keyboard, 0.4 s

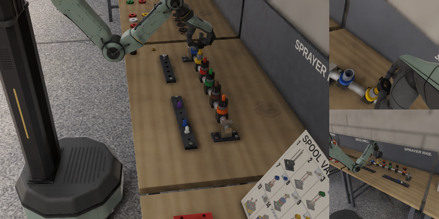R 157 735 1529, 0 100 0, 99 0 11, 17, tips 23 31 129, 23 80 131, 8 54 76, -13 52 68. Base. Camera 1685, 0 58 82, 100 1 0

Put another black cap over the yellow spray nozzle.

> f18 x15
